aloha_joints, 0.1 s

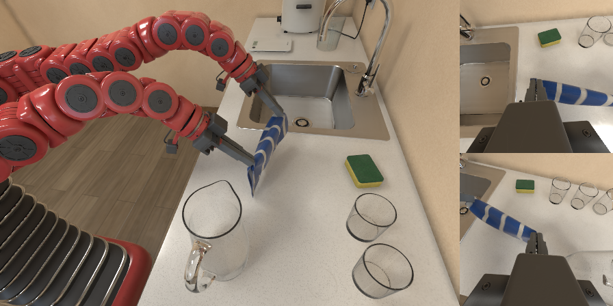R joints -8 32 -18 2 -22 -22 37, 799 193 1016, 68 12 -72, 18 -98 0, 1. L joints 36 31 -11 3 9 -23 -12, 852 381 1017, 62 2 -79, 4 -100 0, 2. Torso joints 642. Camera 866 -160 1418, -20 66 -72, 97 21 -8
[0.629, 0.548, -0.189, 0.057, 0.162, -0.404, -0.212, 0.02, -0.140, 0.554, -0.310, 0.030, -0.385, -0.377, 0.649, 0.02, 0.642]

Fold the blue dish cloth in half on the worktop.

[0.629, 0.540, -0.191, 0.060, 0.153, -0.401, -0.213, 0.00, -0.144, 0.543, -0.308, 0.038, -0.405, -0.377, 0.648, 0.00, 0.651]
